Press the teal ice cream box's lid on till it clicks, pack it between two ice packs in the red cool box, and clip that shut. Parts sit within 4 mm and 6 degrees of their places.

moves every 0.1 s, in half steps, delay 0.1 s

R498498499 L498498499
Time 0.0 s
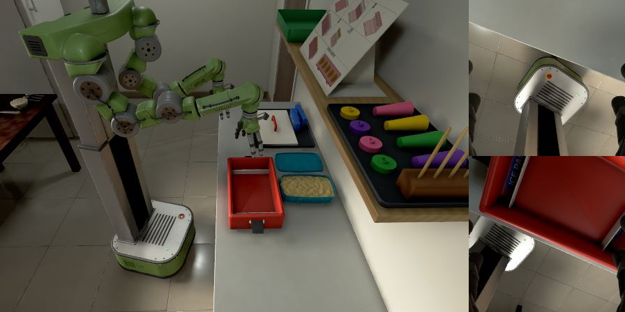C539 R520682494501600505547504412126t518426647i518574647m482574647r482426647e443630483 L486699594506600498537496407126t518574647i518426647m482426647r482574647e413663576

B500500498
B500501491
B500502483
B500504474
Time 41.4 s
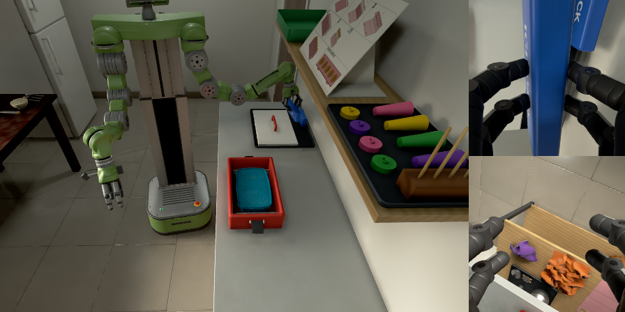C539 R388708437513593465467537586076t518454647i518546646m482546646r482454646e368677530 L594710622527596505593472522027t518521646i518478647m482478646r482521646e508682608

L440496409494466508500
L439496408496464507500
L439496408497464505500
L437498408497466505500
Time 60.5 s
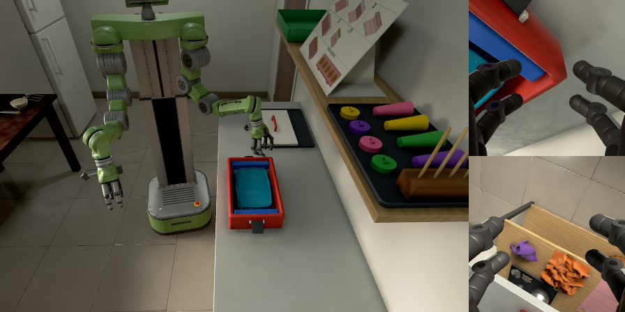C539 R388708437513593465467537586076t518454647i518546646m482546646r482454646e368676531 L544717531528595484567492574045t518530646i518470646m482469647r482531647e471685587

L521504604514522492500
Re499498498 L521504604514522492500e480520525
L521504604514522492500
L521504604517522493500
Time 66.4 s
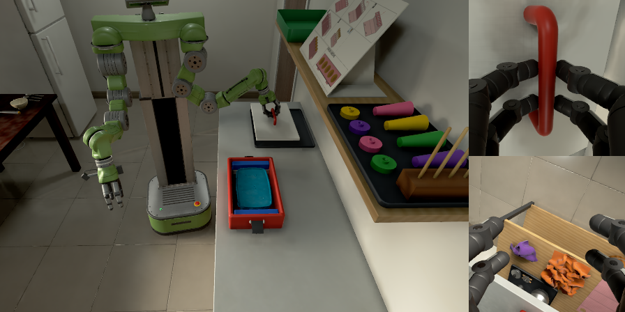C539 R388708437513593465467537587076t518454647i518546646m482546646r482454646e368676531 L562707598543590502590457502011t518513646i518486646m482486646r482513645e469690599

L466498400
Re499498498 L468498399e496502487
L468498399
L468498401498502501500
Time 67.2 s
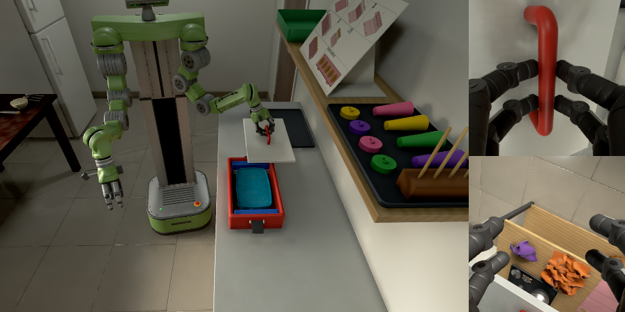C539 R388708437513593465467537586076t518454647i518546646m482546646r482454646e368676531 L549707553543590502590457502011t518513646i518486646m482486646r482513645e467688592

L468498401
L468498401
L468496401
L469496403
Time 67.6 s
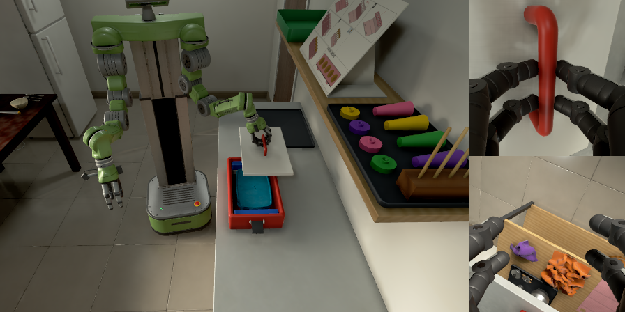C539 R388708437513593465467537586076t518454647i518546646m482546646r482454646e368676531 L542707531543590502590457502011t518513646i518486646m482486646r482513645e471685583

L467496401
L467496401
L468496401
L468498401
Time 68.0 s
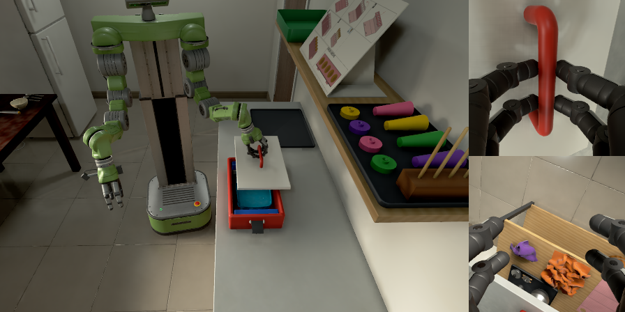C539 R388708437513593465467537586076t518454647i518546646m482546646r482454646e368676531 L535707509543590502590457502011t518513646i518486646m482486646r482513645e473680570

L470498407
L472498414
L478502432
L484512455
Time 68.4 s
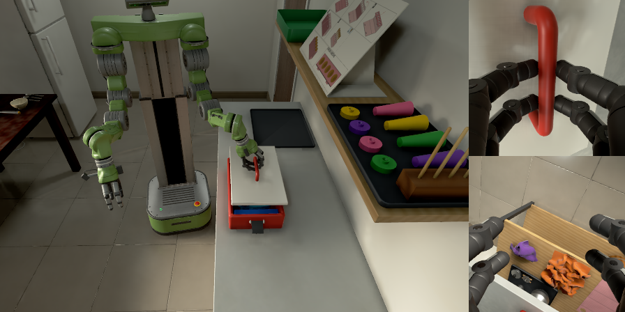C539 R388708437513593465467537586076t518454647i518546646m482546646r482454646e368676531 L529708487543590502590457502011t518513646i518486646m482486646r482513645e474674555

L493512477
L496506493
hold
hold
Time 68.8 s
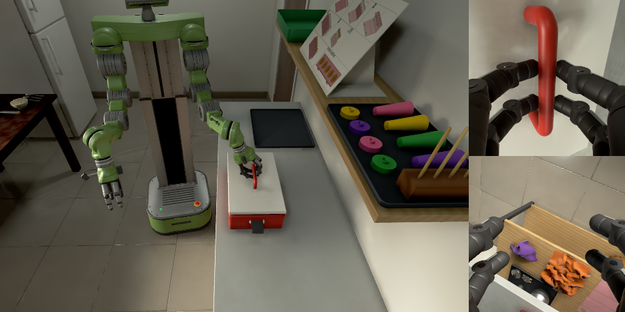C539 R388708437513593465467537586076t518454647i518546646m482546646r482454646e368676531 L527710480543590501590457502011t518513646i518486646m482486646r482513645e474673550

hold
hold
hold
L501496504
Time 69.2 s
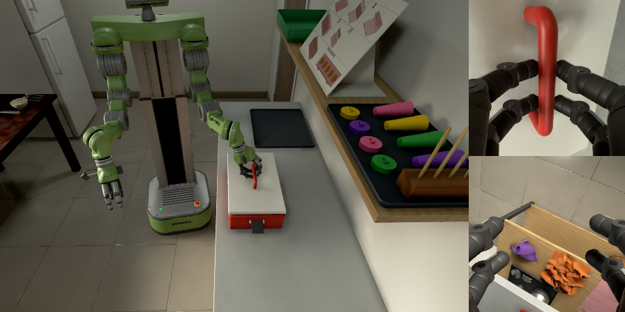C539 R388708437513593465467537586076t518454647i518546646m482546646r482454646e368676531 L527710480543590501590457502011t518513646i518486646m482486646r482513645e474673550

hold
L499494502
hold
hold
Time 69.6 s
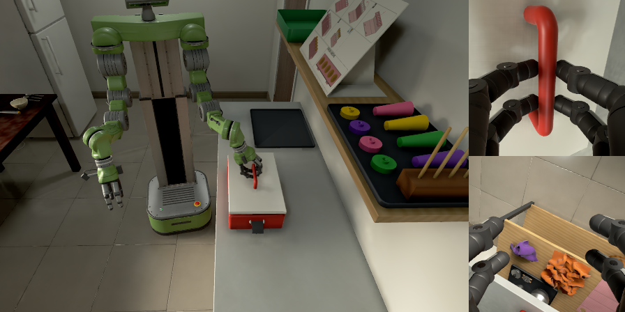C539 R388708437513593465467537586076t518454647i518546646m482546646r482454646e368676531 L527710480543590501590457502011t518513646i518486646m482486646r482513645e474673551

L497504503501500498500
L495512504503500497500
L494512502
L496510501
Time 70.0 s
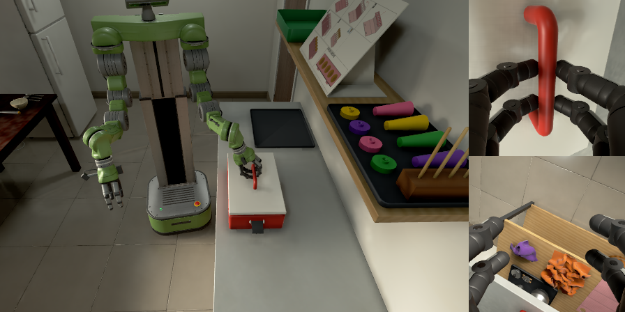C539 R388708437513593465467537586076t518454647i518546646m482546646r482454646e368676531 L527712481544590502590456501011t518513646i518486646m482486646r482513645e474673550

L499510502
L499510504
L499516502500500500500
L499522502
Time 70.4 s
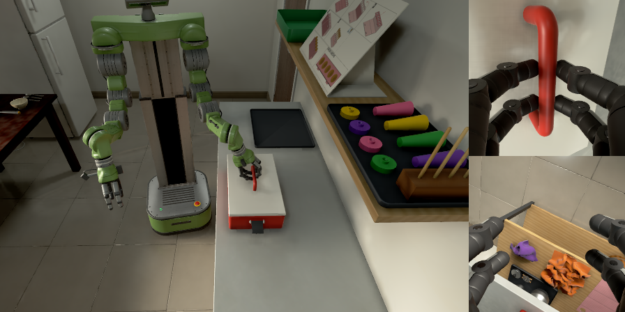C539 R388707437513593465467538586076t518454647i518546646m482546646r482454646e368676531 L526714480544590502590456501011t518513646i518486646m482487645r482513645e474674551

hold
Lt500487494i500517493m500515494r500483493
hold
hold
L499508502500500500500t500490496i500512495m500511496r500487495
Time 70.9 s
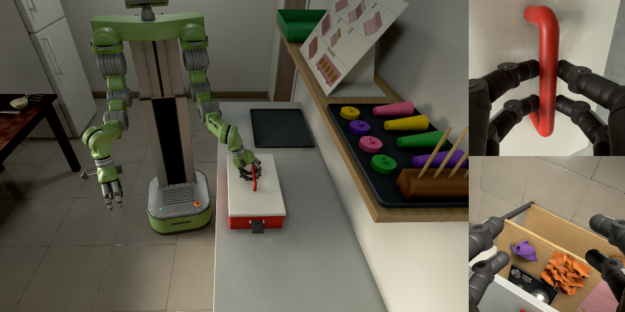C539 R387708437514593465467538586076t518454647i518546646m482546646r482454646e368676531 L526714480545589502589455502010t519513646i518487645m482487645r482514645e474675550

L497496503t500497499i500504499m500504499r500495499
L488478502t500501500i500499500m500499500r500501500
L478458502501502502500t500501500
L470446505501512504500t500502499i500498499m500498499r500501499
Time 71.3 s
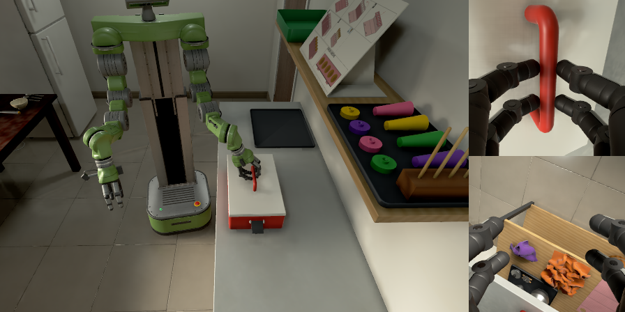C539 R388708437513593465467537587076t518454647i518546646m482546646r482454646e368676531 L525712480545590502590455501012t519514646i518486645m482487646r482515646e473674551

L471454509504522505500t500507500i500493500m500493500r500507500
L480470510504530507500t500512501i500487501m500487501r500513501
L490486507505534509500t500516501i500483501m500482501r500517501
L494496508505536509500t500518500i500481501m500481501r500519501
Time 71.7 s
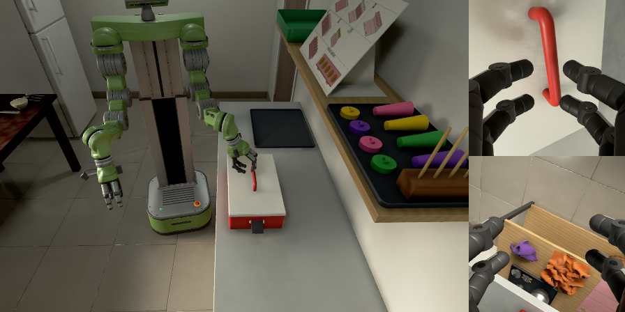C539 R387707437514593465467538586076t518454647i518546646m482546646r482454646e367676531 L520703481541591496590459484031t519524646i518477646m482478646r482523646e472672553

L494496508502536508500t500518500i500480501m500480501r500519501
L493496511502536506500t500513500i500485500m500485500r500514500
L491494511501536504500
L490492509501536504500
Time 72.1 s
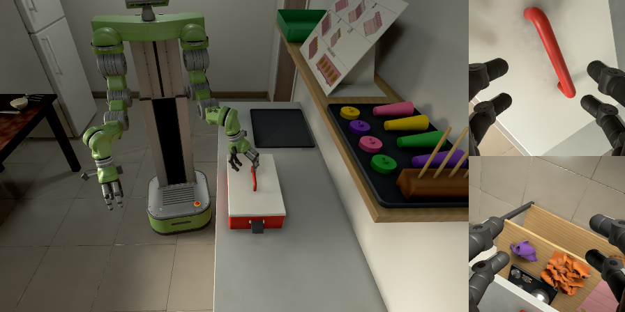C539 R388708437513593465467537587076t518454647i518546646m482546646r482454646e368676531 L518703483534593488584464459072t519544647i518456647m482456647r482544647e472674557

L492494509499536504500
L492496509499536504500
L492496509499536502500
L492494509498536501500
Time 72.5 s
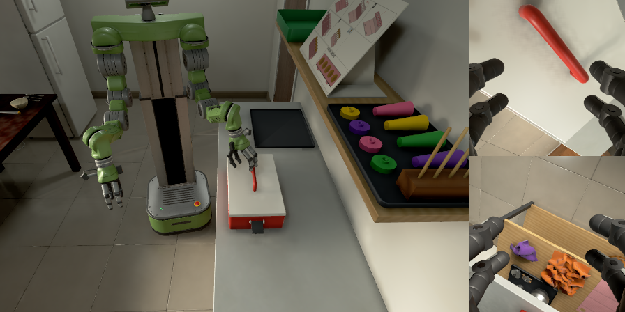C539 R388708437513593465467537586076t518454647i518546646m482546646r482454646e368676531 L516702484527594480572466439076t519546647i518454646m482454646r482546647e473676561

L493494511498536501500
L491494511498536501500
L490496509496534499500
L492496509496534499500
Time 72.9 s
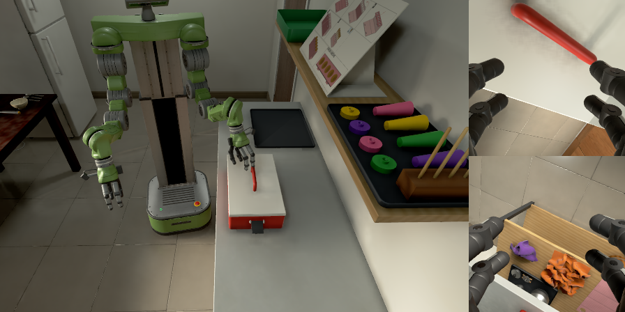C539 R388708437513593465467537586076t518454647i518546646m482546646r482454646e368676531 L514701485519594471550465421076t519546647i518454646m482454646r482546647e473678565

L494496508496534499500
L495496506498520499500
hold
hold
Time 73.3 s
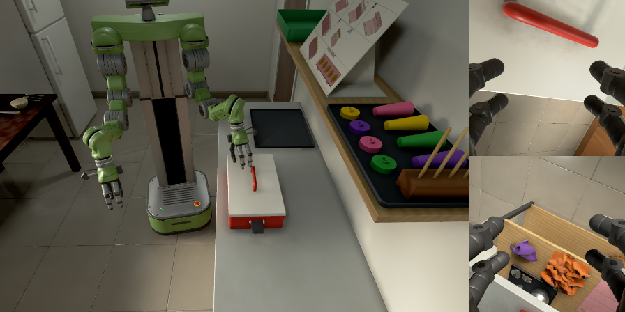C539 R388708437513593465467537586076t518454647i518546646m482546646r482454646e368676531 L513700486514593465534463414076t519546647i518454646m482454646r482546647e473680568

L499498502500500500500
hold
B502497504
B504493511
B507487520
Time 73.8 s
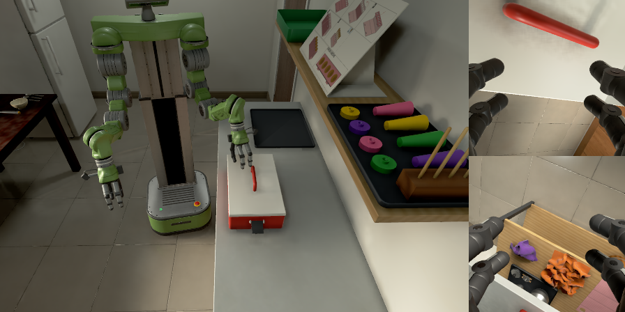C539 R389707437514593465466538586076t518454647i518546646m482546646r482454646e368676530 L514700487514593465534463414076t519546647i518454646m482454646r482546647e473680568

B510482528
B514477535
B517473542
B519469549
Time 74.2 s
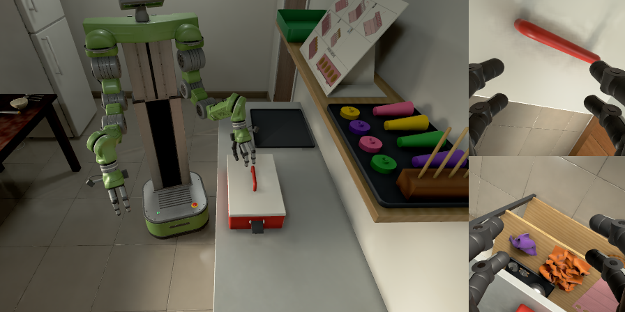C539 R397707429517593466458538583076t518454647i518546646m482546646r482454646e368676522 L517700491517593467542463417076t519546647i518454646m482454646r482546647e470680567

B522465555
B524462561
B526459566
B528456570
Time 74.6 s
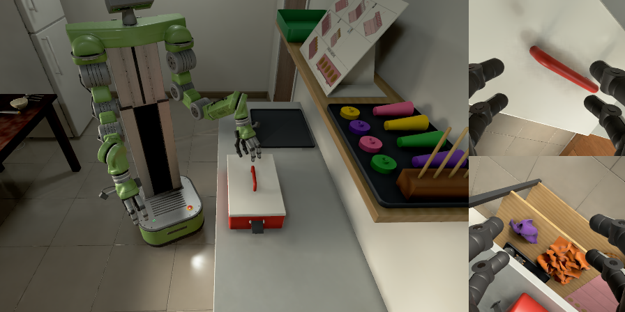C539 R416707417522593470444537574076t518454647i518546646m482546646r482454646e370676504 L523700499523593471556463426076t519546647i518454646m482454646r482546647e463680566

B531454574
B532452578
B533450580
L500500500 B533450581
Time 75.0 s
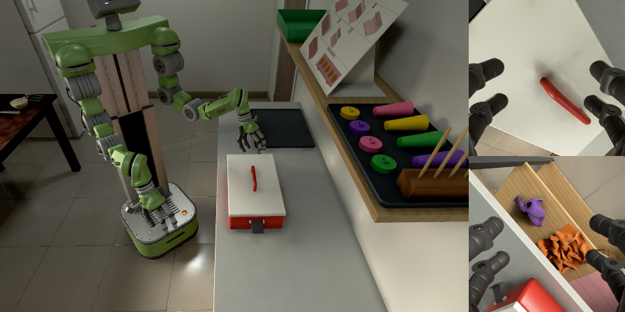C539 R443708407529593476429537559076t518454647i518546646m482546646r482454646e378676482 L528700511529593477572463441076t519546647i518454646m482454646r482546647e455680563

B533450581
B533450581
B533450581
B532451578
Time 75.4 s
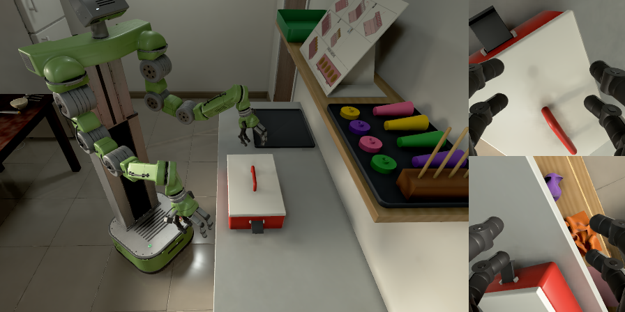C539 R474707403534593484416537539076t518454647i518546646m482546646r482454646e393676460 L531700526534593485584463461076t519546647i518454646m482454646r482546647e447680558

B531453575
B529455572
B527458568
B525460563
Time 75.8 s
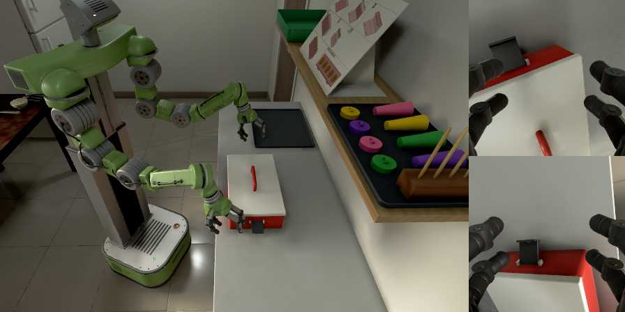C539 R502708406537593492409537519076t518454647i518546646m482546646r482454646e411676443 L530700538536593493591463481076t519546647i518454646m482454646r482546647e441680551

B523463558
B521467552
B518472546
B515476539
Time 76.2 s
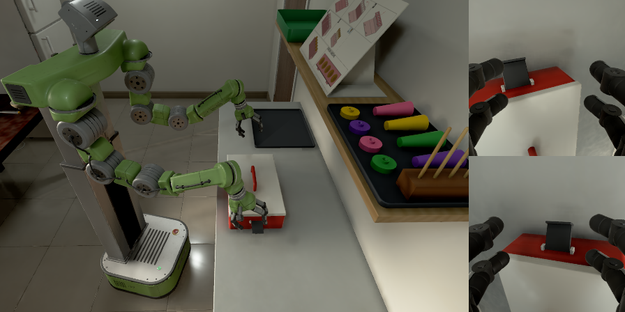C539 R523708413537593499407537504076t518454647i518546646m482546646r482454646e427676433 L527700548537593499593463497076t519546647i518454646m482454646r482546647e437680544

B512480531
B509485523
B505490515
B502495507
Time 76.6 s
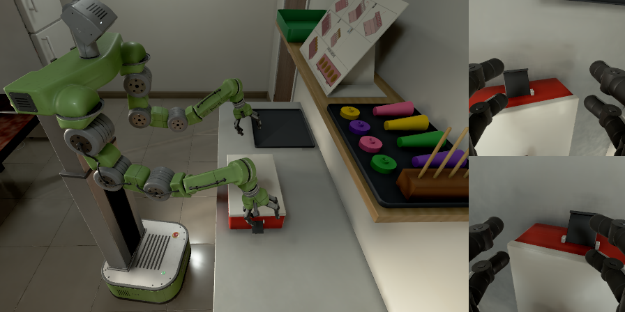C539 R533708418537593502407537495076t518454647i518546646m482546646r482454646e437676429 L525700553537593503593463505076t519546647i518454646m482454646r482546647e435680541

hold
hold
hold
hold
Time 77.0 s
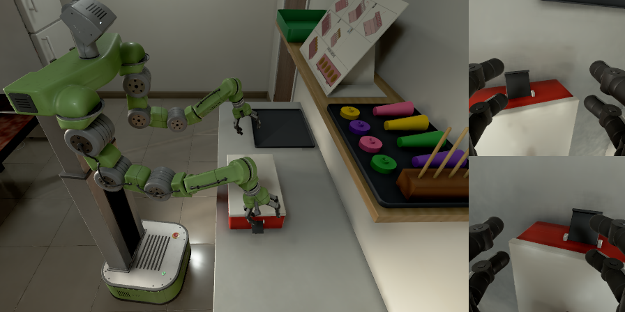C539 R533707419537593502407538495076t518454647i518546646m482546646r482454646e438676429 L525700553537593503593463506076t519546647i518454646m482454646r482546647e435680540

hold
hold
hold
hold
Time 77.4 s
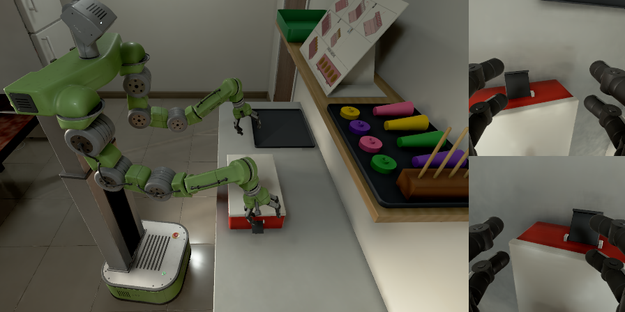C539 R533708419537593502407537495076t518454647i518546646m482546646r482454646e438676429 L525700553537593503593463506076t519546647i518454646m482454646r482546647e435680540

R483498486500502500500 L498514488500502500500
R471502473500506500500 L501536475500506500500
R472528475 L499558469
R476556488500504500500 L497574470499504498500
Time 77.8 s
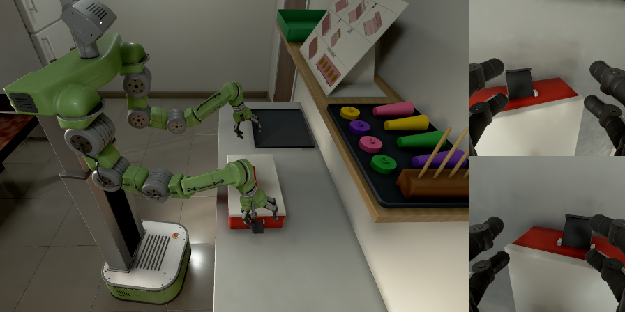C539 R530708415538593501407538497076t518454647i518546646m482546646r482454646e436677428 L525706550537593502593463503076t519546647i518454646m482454646r482546647e434682539

R484578503 L494588473
R491588513 L492592481
R494586516 L494588487
R497576511 L498580488
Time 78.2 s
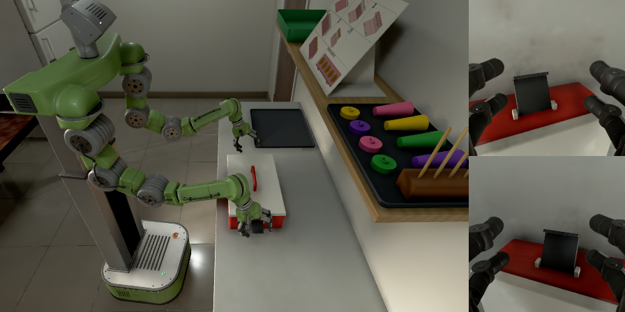C539 R527726416537593501407537498076t518454647i518546646m482546646r482454646e430685429 L525725545537593501593463502076t519546647i518454646m482454646r482546647e429690537

R500566508 L502570491
R506556507 L505560494
R518534503 L515538495
R527508500 L525514499
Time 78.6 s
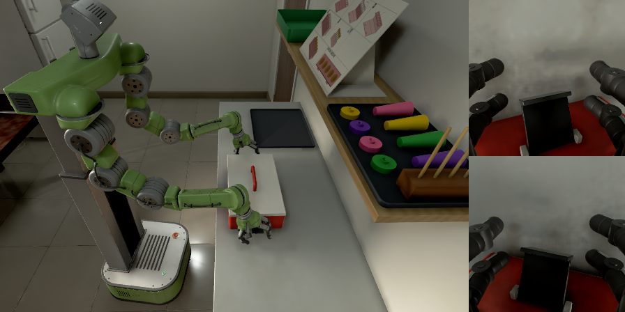C539 R528740418537593501407537498076t518454647i518546646m482546646r482454646e429689430 L526740543537593501593463502076t519546647i518454646m482454646r482546647e426695536

R522484491 L524488510
R516466485 L515468516
R508456483 L509454516
R507446488 L508446514
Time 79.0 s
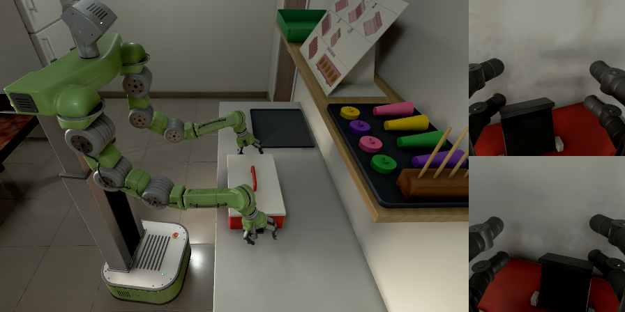C539 R533737416537593501407537498076t518454647i518546646m482549646r482454646e433687429 L531737545537593501593462502076t519546647i518454646m482452646r482546647e431694537

R505446496m500497500 L506446505m500503500
R508448506m500496500 L507448494m500504501
R509452516m500496500 L509450483m500504501
R507454525m500496501 L510454476m500504501
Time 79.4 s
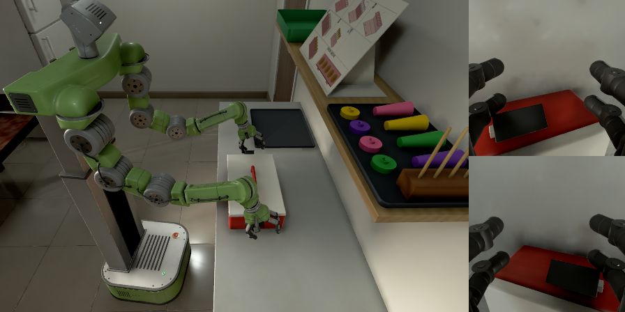C539 R535725416538593500407538498076t518454647i518546646m482547646r482454646e436683428 L532726545538593501593462502076t519546647i518454646m482453647r482546647e434690538

R503466530 L506464471
R499476532 L502476470
R497488526 L498488473
R497496520m500500499 L498494478m500500499
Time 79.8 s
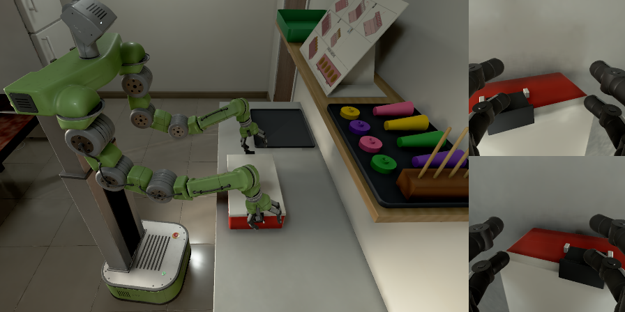C539 R536719421538593500407538498076t518454647i518546646m482544647r482454646e438680430 L534719540538593501593462502076t519546647i518454646m482456647r482546647e437686536

R496498522m500500499 L499498477m500499499
R496498522 L499498477
R496500522m500501500 L499498477
Lm500497500
